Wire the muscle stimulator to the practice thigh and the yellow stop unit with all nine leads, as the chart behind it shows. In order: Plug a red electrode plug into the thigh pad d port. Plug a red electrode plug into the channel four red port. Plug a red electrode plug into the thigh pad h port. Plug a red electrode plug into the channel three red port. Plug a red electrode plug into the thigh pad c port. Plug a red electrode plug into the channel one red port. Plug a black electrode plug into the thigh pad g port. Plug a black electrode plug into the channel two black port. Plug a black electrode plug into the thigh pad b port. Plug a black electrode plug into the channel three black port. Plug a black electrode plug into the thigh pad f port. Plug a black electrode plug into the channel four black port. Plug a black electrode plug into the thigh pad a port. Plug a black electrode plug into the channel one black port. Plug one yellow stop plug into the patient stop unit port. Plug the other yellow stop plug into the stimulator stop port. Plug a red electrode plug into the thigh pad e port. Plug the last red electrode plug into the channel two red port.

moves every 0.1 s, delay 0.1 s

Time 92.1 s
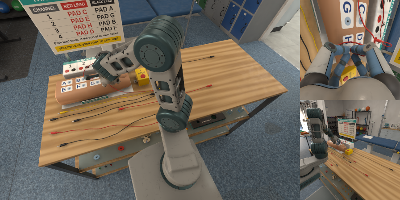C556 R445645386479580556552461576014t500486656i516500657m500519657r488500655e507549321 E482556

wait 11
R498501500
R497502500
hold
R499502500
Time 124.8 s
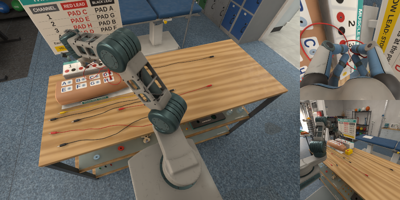C556 R416635414483580557550457575019t500481656i518500656m500519656r483500656e480563335 E482556

R499513497501500502500
R498516497501500502500
R498515497
R499512498501499501500
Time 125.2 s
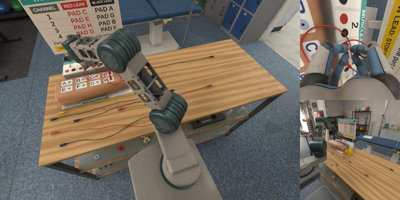C556 R415640413481579558551457574019t500481656i518500656m500519656r483500656e479564335 E482556

R500509500
R501504501500500500500
hold
hold
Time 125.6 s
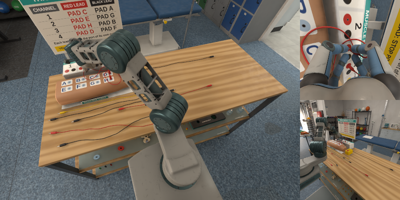C556 R415643413481579559551457574019t500481656i518500656m500519656r483500656e479565335 E482556

hold
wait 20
R500501500
R501502501t500501500i497500499m500497499r502500499
R501502501m500496499
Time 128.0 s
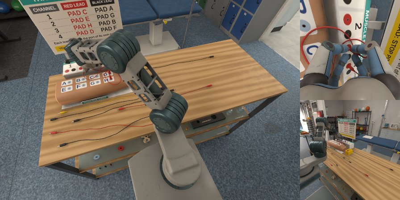C556 R415643413481579559551457574019t500481656i518500656m500519656r483500656e479565335 E482556

R501501502r502500499
R501501501t500501500i496500498r502500499
R501502501t500501500
R501502501t500501500
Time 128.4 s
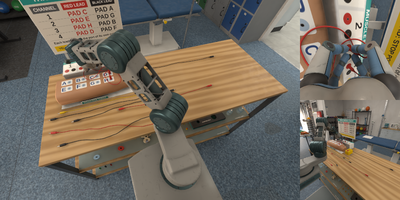C556 R415644414481579559551457574017t500483656i517500656m500519656r485500655e479565336 E482556

R500502501m500496498
R500501500t500501500
Ri496500499
Rr501500500
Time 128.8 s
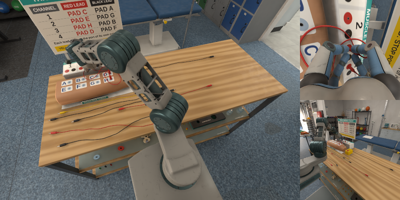C556 R415644414481579559551457574016t500484656i517500656m500518656r486500654e479565336 E482556

hold
Rm500496498
Rm500495498r501500500
hold
R500501500t500501500
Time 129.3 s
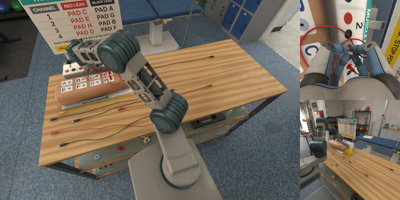C556 R415644414481579559551457574015t500484656i517500656m500518656r487500654e479565336 E482556

Ri495500498
hold
hold
hold
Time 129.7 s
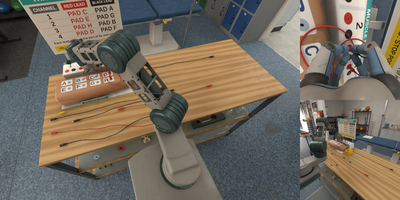C556 R415645414481579559551457574015t500485656i517500656m500518656r487500654e479565336 E482556

hold
hold
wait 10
R498501500
R497502499
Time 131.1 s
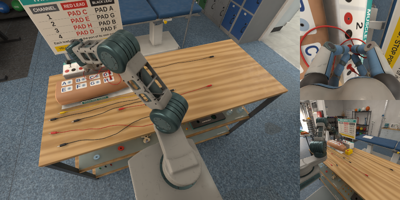C556 R415645414481579559551457574014t500485656i517500656m500518656r487500654e479565336 E482556

R497502499
R499502500
R502502501
R504502502
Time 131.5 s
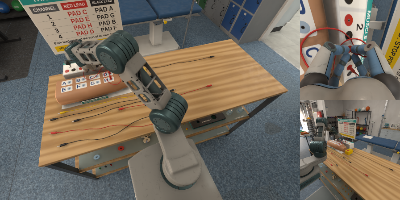C556 R414645414481579559551457574015t500485656i517500656m500518656r487500654e478566336 E482556

hold
R502502501
hold
hold
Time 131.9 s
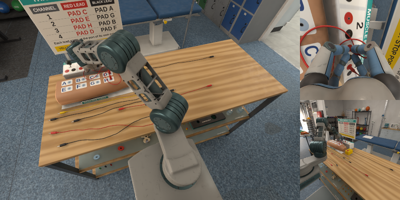C556 R415645414481579559551457574014t500485656i517500656m500518656r487500654e479565336 E482556

R498501499
R496501499
R497502499
hold
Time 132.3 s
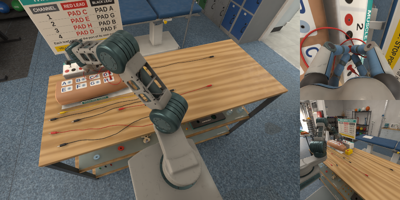C556 R414645414481579559551457574015t500485656i517500656m500518656r487500654e478565336 E482556

R502501501
R504501502
hold
hold
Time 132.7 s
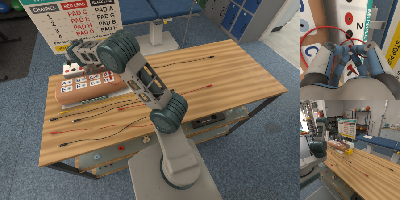C556 R415645414481579559551457574014t500485656i517500656m500518656r487500654e479565336 E482556

R499502500
R498502500
hold
R500501500
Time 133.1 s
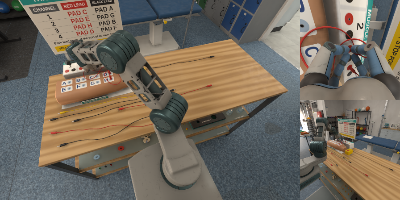C556 R415646414481579559551457574014t500485656i516500656m500518656r487500654e478565336 E482556

hold
hold
hold
Ri496500499m500496499
R500500500t500496501i501500500m500499500r495500502
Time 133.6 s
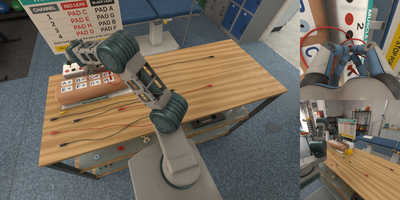C556 R415646414481579559551457574014t500485656i516500656m500518656r487500654e478565336 E482556

Rt500492502i506500501m500504501r490500503
Rt500491502i508500501m500506501r489500503
Ri507500501m500506501
Rt500495501r495500501
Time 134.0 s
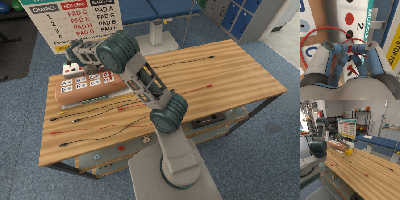C556 R415646414481579559551457574023t500479657i521500657m500521657r480500657e478565336 E482556

Rt500496501i501500500r496500501
Rt500496501r496500501
Rt500496501r496500501
R500501500t500496501r495500501
R500500501499500499500
R499499503496500498500t500496501
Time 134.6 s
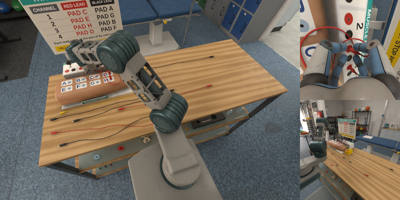C556 R415645414481579559551457574030t500476657i525500657m500525658r477500657e478565336 E482556

R498498505494500498500t500497501
R498497507493500498500
R498496505495500498500t500501500i499500500m500498500r501500500
Rm500498499r502500499
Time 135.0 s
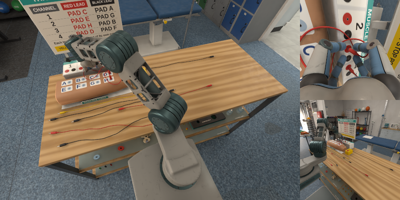C556 R414644416484584552550462578033t500473658i524500657m500525658r473500658e476568339 E482556

R499499500499500500500t500502499r503500499
Ri499500499
R500500501t500501500i501500500m500501500r501500500
hold
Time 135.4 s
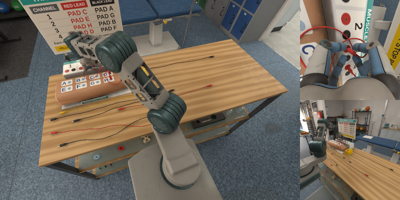C556 R414644416484585550550463578029t500475657i523500657m500523657r475500657e476568339 E482556

Rt500503501i498500501m500498501r502500501
Rt500509500i492500500m500492500r508500500
Rt500504498i494500498m500494498r506500498
Rt500503500i498500500m500498500r502500500
Rt500504500r504500500
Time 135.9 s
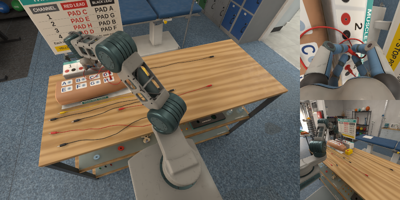C556 R414644416484585550550463578019t500481657i519500657m500519657r481500657e476568339 E482556

Rt500503501i501500501m500501501r503500501
Rt500504500m500501500r504500500
Rt500503499i494500498m500494498r504500498
Rt500510495i484500493m500484493r514500493
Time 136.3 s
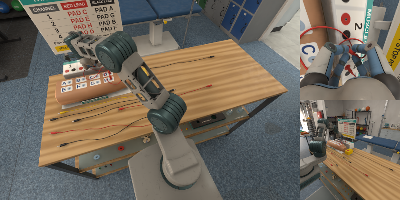C556 R414644416484585550550463578017t500484658i520500658m500520658r484500657e476568339 E482556

Rt500515491i475500486m500475486r522500486
Rt500514491i474500484m500474484r522500486
Rt500510495i479500488m500479488r516500491
Rt500509495r515500491
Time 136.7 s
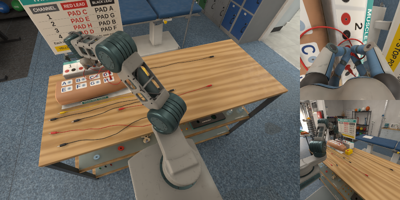C556 R414644416484585550550463578006t500491654i516500656m500516656r491500654e476568339 E482556

R500500500
Ri479500488r516500490
R500501500t500510494m500479488
Ri478500487m500478487r517500489
Rt500511494
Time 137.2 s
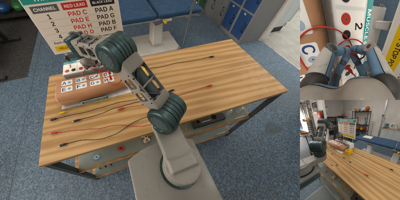C556 R414644416484585550550463578007t500490655i516500656m500516656r490500654e476568339 E482556

R500502500i477500487m500477487r518500489
R500503501t500512493i476500485m500476486r519500488
R500505503
R500506503
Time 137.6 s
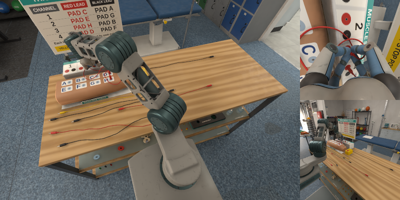C556 R414645417484585551550463578007t500490655i516500656m500516656r490500654e476568340 E482556

R500507502m500476485
R501507501
R501509501
R500510501
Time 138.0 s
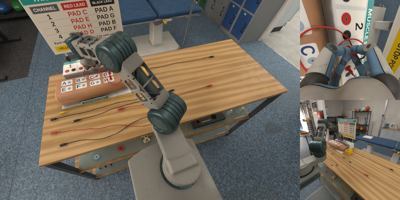C556 R414645417484585551550463578006t500490655i516500656m500516656r490500654e476568340 E482556

R500510502
R500508501
hold
hold
R500504501
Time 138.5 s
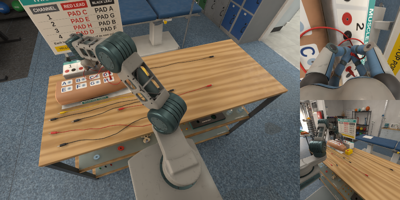C556 R414646417484584551550463578006t500490654i516500656m500516656r490500654e475569340 E482556

R500501501
R500499502
hold
R500499501
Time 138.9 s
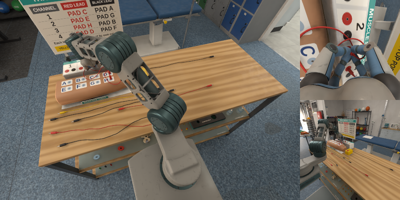C556 R414646417484585550549463579006t500490655i516500656m500516656r490500654e476569340 E482556

hold
R500499501
hold
Rm500476486
Rt500505496i483500490m500484490r511500492
R500500501t500494501i498500498m500498498r496500500
Rt500486503i508500501m500508501r486500503
Rt500484503i510500501m500510501r484500504
Rt500489502i510500501m500510501r487500503
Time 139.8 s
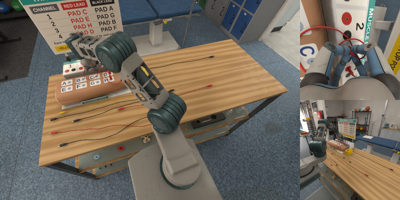C556 R414646417484585550550463579015t500484655i518500656m500518656r486500654e476569340 E482556

Ri508500501m500505501r494500501
Rt500496501m500501500r496500501
Rm500499500
R500501499t500496502
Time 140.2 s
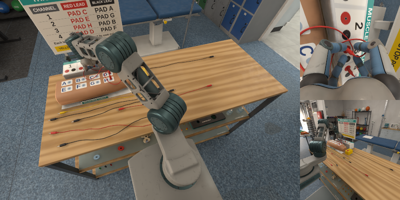C556 R414645417484585551550463578032t500476657i527500657m500526657r476500657e476568340 E482556

R500500498t500498501i499500500r499500501
R500498497t500499500
R501497496i498500500m500499500r501500500
R501497498t500501500
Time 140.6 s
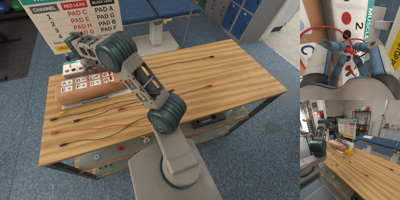C556 R414645416484585550550463578032t500474657i526500657m500525657r475500657e476568339 E482556

hold
hold
Rt500500501m500501500r499500500
R500496499t500498500i502500500m500502500r497500500
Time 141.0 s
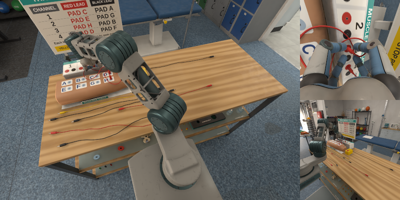C556 R415644416484585550550463578031t500475657i525500657m500525657r476500657e477567339 E482556

R501481496
R503465492500499500500m500502500
R507454486500497500500t500499500
R511451483500495501500
